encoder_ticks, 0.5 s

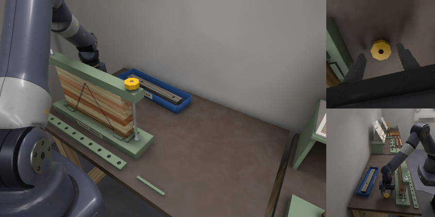R joints -37 55 72 0 53 -58, 488 323 839, 1 0 -100, 100 9 1, 62. Torso joints 499. Base. Camera 26 -363 1363, 64 45 -62, 58 -81 2
1626,2673,2863,2045,2650,1387,62,499,0,0,2048

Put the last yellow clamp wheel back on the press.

1626,2699,2860,2044,2628,1383,62,499,0,0,2048
